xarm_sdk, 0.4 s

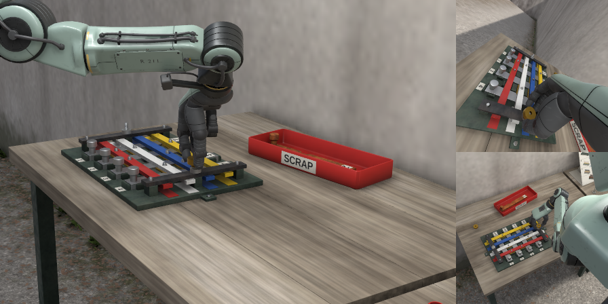R 548 -246 62, 0 0 -100, 38 92 0, 29, tips 20 31 149, 32 79 150, 8 79 150, -13 51 67. Base. Camera -262 -1365 501, 59 75 -30, 78 -62 1
arm.set_servo_cartesian([547.8, -245.9, 61.8, -179.9, 0.1, 157.4])
arm.set_gripper_position(212)
arm.move_thumb(19.7, 31.3, 148.6)
arm.move_index(31.6, 79.0, 150.3)
arm.move_middle(8.4, 79.4, 149.9)
arm.move_ring(-13.4, 51.3, 67.4)
base.move(0.0, 0.0, 0.0)

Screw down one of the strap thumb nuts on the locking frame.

arm.set_servo_cartesian([547.8, -245.8, 61.7, -179.9, 0.1, 157.4])
arm.set_gripper_position(304)
arm.move_thumb(19.6, 26.1, 148.7)
arm.move_index(30.6, 86.0, 150.3)
arm.move_middle(8.4, 86.3, 149.9)
arm.move_ring(-13.3, 48.1, 78.4)
base.move(-0.1, 0.0, 0.0)
